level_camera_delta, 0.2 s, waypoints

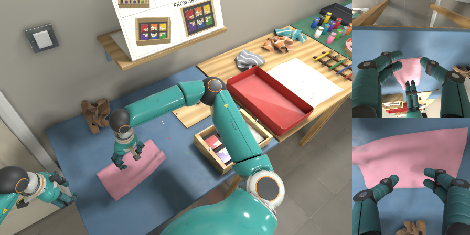R -147 798 435, 0 100 0, -77 0 -64, 46, tips 0 -32 145, 12 31 146, -12 31 146. L -322 751 293, 18 94 29, -58 -13 81, 32, tips 0 25 145, 12 -24 147, -12 -24 147. Base. Camera 862, 3 78 63, 100 -3 0

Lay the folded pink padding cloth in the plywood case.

R501519499500500501501t500500500i500500500m500500500 L500500500500500500499t500500500i500500500m500500500 B500500500
